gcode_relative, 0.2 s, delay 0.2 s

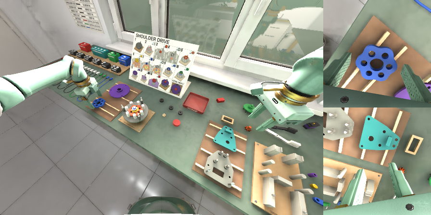R 409 -333 172, -1 0 -100, 100 0 -1, 40. L 634 379 38, -1 0 -100, 100 -10 -1, 86. Base. Head 0 51. Camera 212 0 495, 63 0 -78, 0 -100 0

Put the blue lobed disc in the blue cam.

T2 G91 G1 X0.4 Y0.4 Z-3.2
